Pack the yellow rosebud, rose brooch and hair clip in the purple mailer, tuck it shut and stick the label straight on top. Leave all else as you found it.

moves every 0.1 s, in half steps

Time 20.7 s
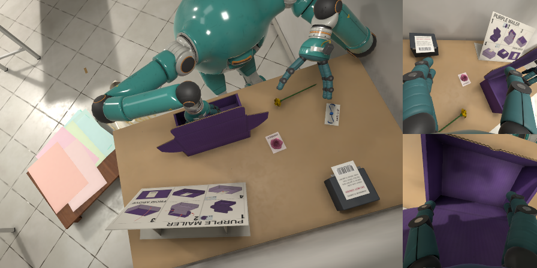C569 R460721336500600501585500552126t500425646i512574647m488574647e387679337 L544688344472548417405471515126t500575645i512426647m488426647e604719401

hold
R500498500
R500496500 L500502500
R500490500e499488503 Le500500507
R500484500e498480504 Le501500512
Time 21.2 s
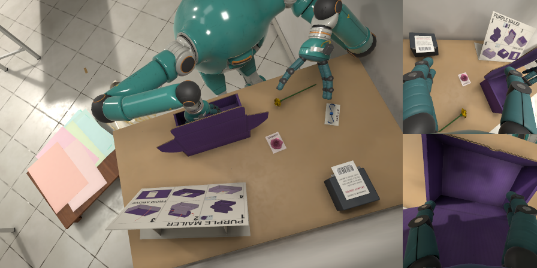C569 R460720336500600501585500552126t500425646i512574647m488574647e387678337 L544688344472548417405471515126t500575645i512426647m488426647e604719401

R500480500e497472507 Le500498514
R500478500e497468507 Le500500517
R500474500e497462509 L500502500e499498520
R500470500e496456512 Le499498523
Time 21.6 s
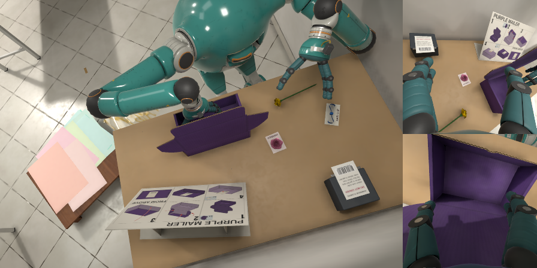C569 R460715336500600501585500552126t500425646i512574647m488574647e386671339 L544688344472548417405471515126t500575645i512426647m488426647e604719405

R500466500e497448514 Le498498526
R500462500e497438517 Le499496530
R500460500499500498500e496432522 Le498494533
R500458500e495424525 Le498494536
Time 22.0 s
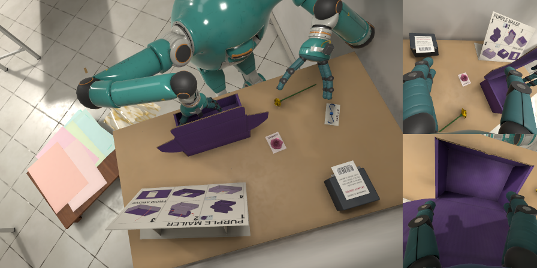C569 R460707336500600500585499552126t500425646i512574647m488574647e386658342 L544688344472548417405471515126t500575645i512426647m488426647e604718411

R498456501e499416530 L500502500e494492538
R499454503e502412530 Le494490541
R500450500e503408532 L500502500e493488543
R500454500e505410533 L500502500501500502500e492486545
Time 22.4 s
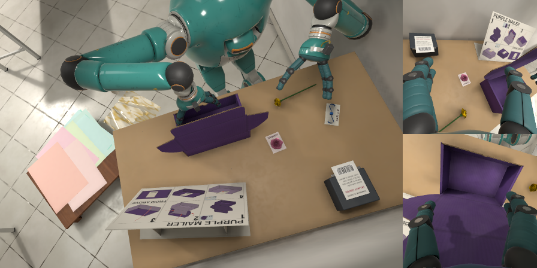C569 R459697336501600500585499552126t500425646i512574647m488574647e385639349 L544688344472548417405471515126t500575645i512426647m488426647e603716419

R500454500497500499500e507412532 Le490484546
R500456500e509414530 Le490482548
R500456500e510414529 Le488478550
R500458500e513416530 Le486476551
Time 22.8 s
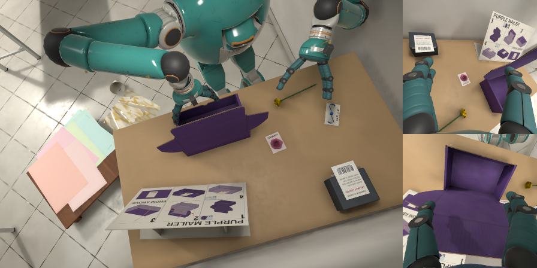C569 R459687336501600499586500552126t500425646i512574647m488574647e387620356 L544689344472549417405471515126t500575645i512426647m488426647e600711429

R500462500e515418529 Le485472549
R500466500e519420528 L500500500e485470549
R500470500e518428526 Le485470545
R500474500e518442522 L500500500e486474536
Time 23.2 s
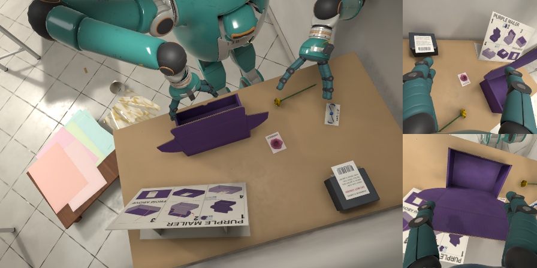C569 R459679336501600499586500552126t500425646i512574647m488574647e391603362 L544688344472548417405471515126t500575645i512426647m488426647e597705439

R500480500e513458515 L500500500e489480527
R500484500501498502500e511470512 Le492484520
R500488500e507480507 L500496500e493486515
R502492499e504490502 Le495490511
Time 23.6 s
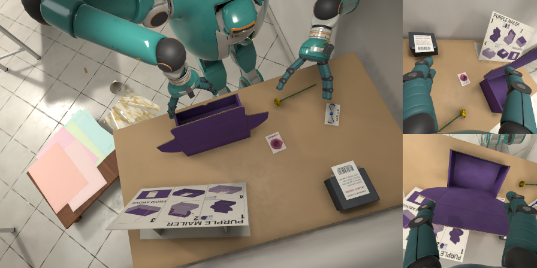C569 R459676336500600500585500552126t500425646i512574647m488574647e394596365 L544689344472549417405471514126t500575645i512426647m488426647e595701444

R502496499502500499500e500496500
R499500498e499502498
hold
L500496500
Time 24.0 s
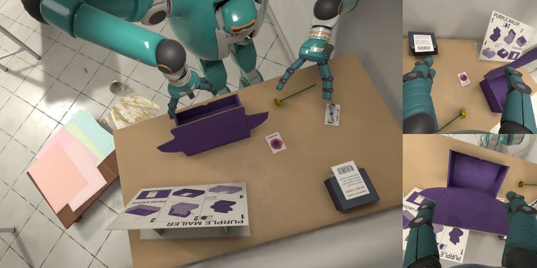C569 R460676336500600501585499552126t500425646i512574647m488574647e394596364 L544689344472549417406471514126t500575645i512426647m488426647e594701445

hold
hold
R500498500500502500500
R502496499499504498500
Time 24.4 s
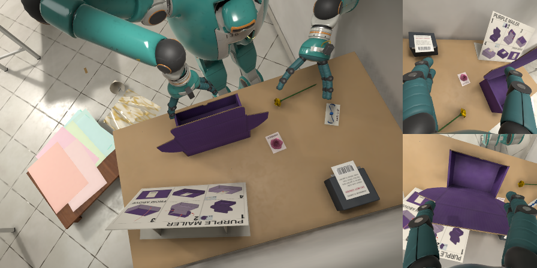C569 R460676336500600501586499552126t500425646i512574647m488574647e394596365 L544688344472549417405471514126t500575645i512426647m488426647e594701445

R504494495498508497500
R504492492497514495500
R505490487495522493500
R507486483494528492500
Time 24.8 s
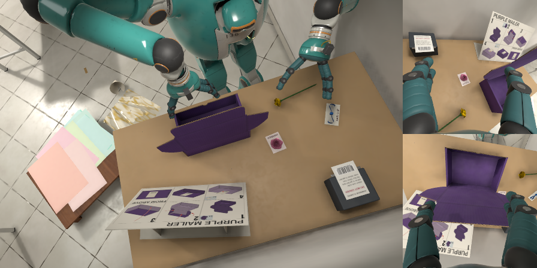C569 R461674334504600498591497540126t500425646i512574647m488574647e393596365 L544688344472549417405471514126t500575645i512426647m488426647e594701445

R511484480494534487500e488506504
R513480476493540486500e485508503
R512476472493546483500e485508503
R514472471494550480500e485506506
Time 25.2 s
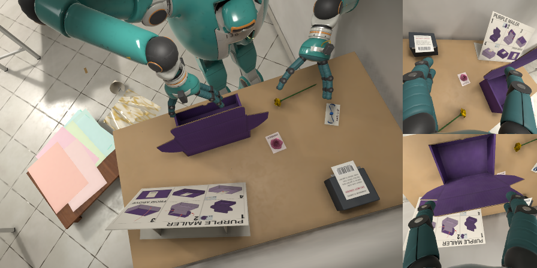C569 R464669328514599491599487511126t500425646i512574647m488574647e391597366 L544688344472549417405471514126t500575645i512426647m488426647e594701445

R514470468496554476500e486506507
R515468465497556475500e485508506
R515464465500560471500e483510504
R516458463500564468500e480510506
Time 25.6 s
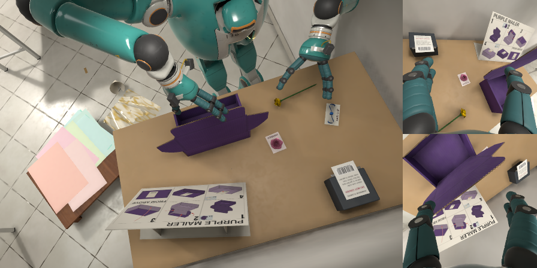C569 R468662320527595481590469469126t500425646i512574647m488574647e388598367 L544688344472549417405471515126t500575645i512426647m488426647e594701445

R513456462502564464500
R513456462506564462500
R513450462509564460500
R510450462512564458500e483512504
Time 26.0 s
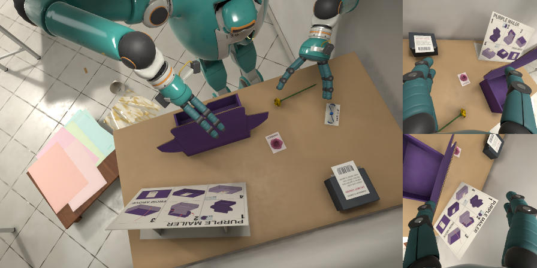C569 R471652312540587471554452431126t500425646i512574647m488574647e384600368 L544688344472549417405471515126t500575645i512426647m488426647e594701444

R508450463513564455500e481516501
R507448464514562454500e481516501
R506444467516558453500e485512503
R504450468520554452500e484516501 L500502500500500500500
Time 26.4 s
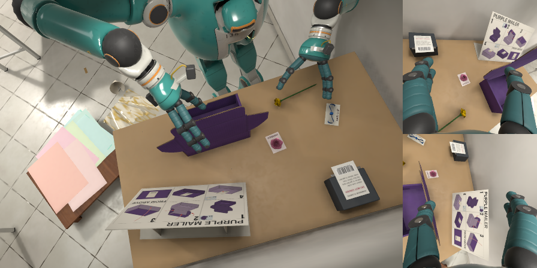C569 R473641304552575460502452412126t500425646i512574647m488574647e381603369 L544688344472549417405471515126t500575645i512426647m488426647e594701445

R503450469520550452500e486516500 L500500500
R501448470520546452500e484516501
R499452474521542454500e488512501
R499456477521538456500e490512500
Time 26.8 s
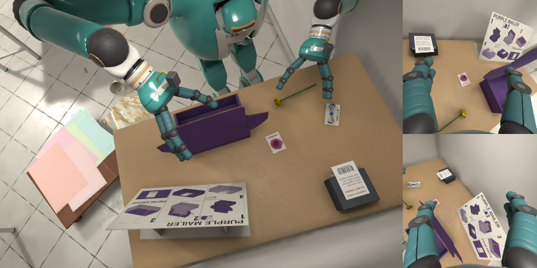C569 R473630298561563452459474413126t500425646i512574647m488574647e378606369 L544688344472548417405471515126t500575645i512426647m488426647e594701445

R500456478520534459500e492512498
R499462481520530462500e492512498
R498464482517526464500
R495466486514522468500
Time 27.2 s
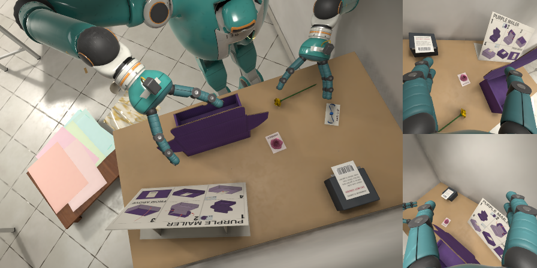C569 R473621294567553447437501422126t500425646i512574647m488574647e376608368 L544688344472548417405471515126t500575645i512426647m488426647e594701444

R496472488515518473500
R499478491513514476500
R498484494509510482500
R499488496506506488500
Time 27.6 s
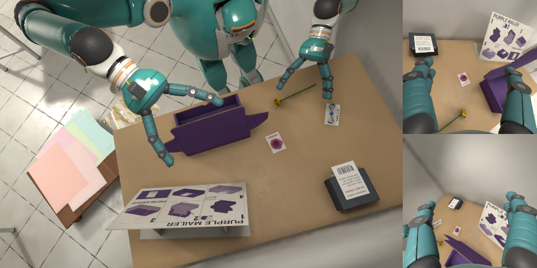C569 R473617292569547445432518429126t500425646i512574647m488574647e375610368 L544688344472548417405471515126t500575645i512426647m488426647e594701445

R498492497503504493500
R499498498
hold
hold
hold
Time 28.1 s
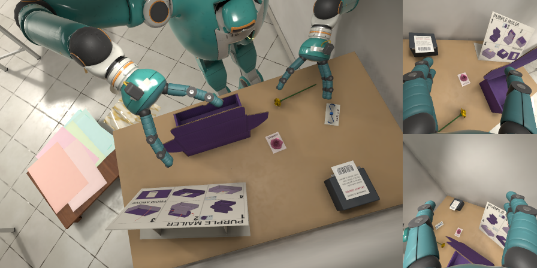C569 R472616291569546445431519430126t500425646i512574647m488574647e375610368 L544688344472548417405471515126t500575645i512426647m488426647e594701445

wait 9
R502508506501500502500t500507500i500493500m500493500 L493500490501502497500t500492500i500508500m500508500
R505520514499498503500t500512500i500488500m500488500 L485498479503506493500t500488500i500512500m500512500
R510538522499496506500t500511500i500489500m500489500 L474498462506512491500t500489500i500511500m500511500
R516554530500492510500t500509499i500490499m500490499e485554471 L464500447508516487500t500491500i500511500m500511500
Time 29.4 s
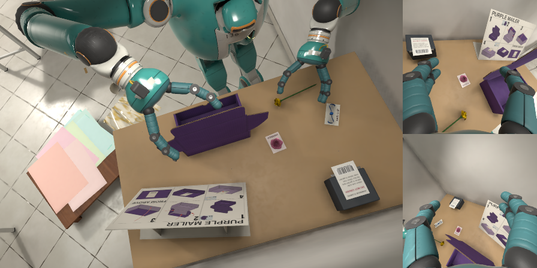C569 R474621294569547445432518429109t500436646i512563647m488563647e374613367 L541688339471551419405474518110t500564646i512437647m488437647e594698438

R523568540499488513500t500507500i500489500m500489500e488568462 L455500434509520484500t500493500i500511500m500511500
R528576544499486513500t500506500i500489500m500489500 L452502426509524482500t500494500i500511500m500511500
R533576548502484513500t500506500i500488500m500488500e502488506 L453502425510526479500t500494500i500511500m500511500
R540578548503482515500t500507500i500489500m500489500e518432529 L458510432510528479500t500494500i500511497m500511497
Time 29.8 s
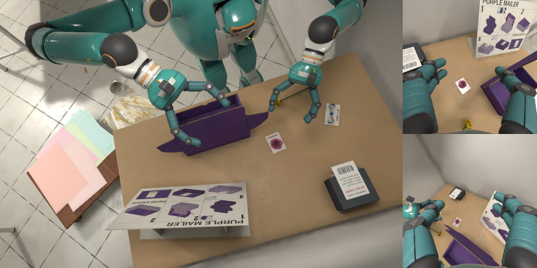C569 R479636304569554452438511423088t500444646i512550647m488550647e372620363 L531689324465561429407485533089t500556646i512450647m488450647e589688420

R546572549501478516500t500507500i500489500m500489500 L466512441508528480500t500493500i500511493m500511493
R552572547503476515500t500508500i500490500m500490500 L473518446509528482500t500492499i500512486m500512486
R554568543505474514500t500509500i500495500m500495500 L482524452507528483500t500491497i500510487m500510487
R556568542505474514500t500509500i500496500m500496500 L489532459507528483500t500491493i500504493m500504493
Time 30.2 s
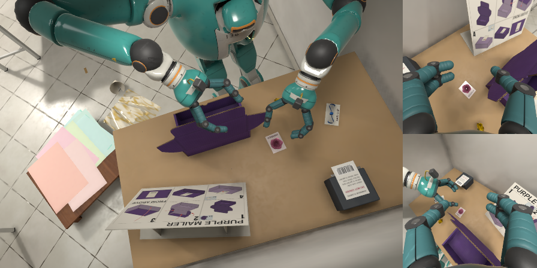C569 R489652314570562465450506413067t500453646i512538647m488538647e382604366 L525693313461571441414495551063t500546645i512466634m488466634e582679408

R558568542506472515500t500509500 L498538470506530484500t500491490i500502496m500502496
R560564541506472515500t500500499i500496500m500496500 L505542479506530484500t500491489
R557558536506474513500t500508499i500491499m500491499 L515550490507532485500t500496494
R548548530504478509500t500503500i500498500m500498500 L523554499507532485500t500498496
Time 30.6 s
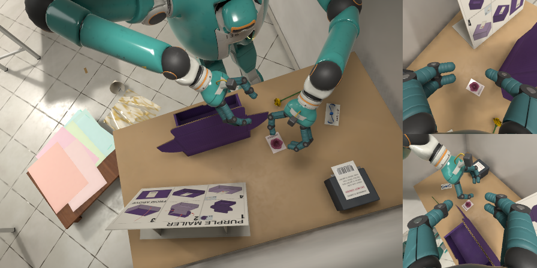C569 R502666323568571481467505406056t500460645i512534647m488534647e397598360 L526702308458579455428501569049t500535633i512468630m488468630e576675402

R535534522503484508500t500510499i500496499m500496499 L528562510505532487500t500498496
R522520514502490503500t500499500i500504500m500504500 L532566519506532488500t500498500i500501500m500501500
R510510508501494502500t500498500i500504500m500504500 L538572530506532488500t500498502i500503499m500503499
L535572537506532488500t500499499i500500501m500500501
